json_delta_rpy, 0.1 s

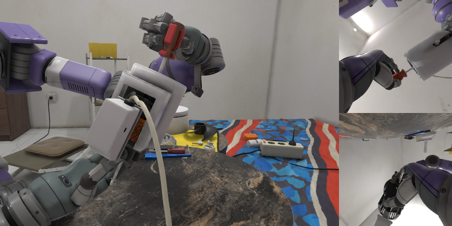R 701 108 240, 55 46 70, -41 88 -26, 75, tips 23 4 124, 21 95 125, 4 94 125, -12 93 122. L 731 174 400, 69 -73 3, 69 64 -34, 19, tips 15 -30 124, 23 -64 125, 6 -64 124, -10 -43 55. Camera 960 -124 375, -60 77 -23, 79 62 2

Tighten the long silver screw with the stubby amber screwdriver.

{"right": {"position": {"x": 0.0, "y": 0.1, "z": 0.0}, "grip": 0.63}, "left": {"position": {"x": 0.6, "y": 0.6, "z": 1.6}, "rotation": {"roll": 0.3, "pitch": 0.4, "yaw": 0.9}, "grip": 0.04}}
